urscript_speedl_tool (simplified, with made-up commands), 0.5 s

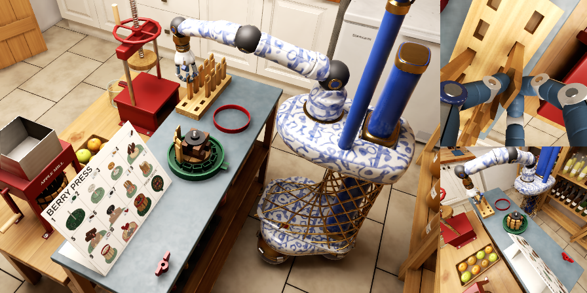R -128 1022 1341, 9 100 -3, -89 9 46, 6, tips 0 -13 146, 7 7 144, -8 7 144. Base. Camera 1164, 1 74 67, 100 -1 0

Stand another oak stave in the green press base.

speedl(in_tool([0.085, -0.060, -0.165, 0.00, -0.12, -1.28]), a=5)
rq_move(255)
set_thumb([0.000, 0.000, 0.000])
set_index([0.000, 0.000, 0.000])
set_middle([0.000, 0.000, 0.000])
set_base([0.000, 0.000, 0.000])
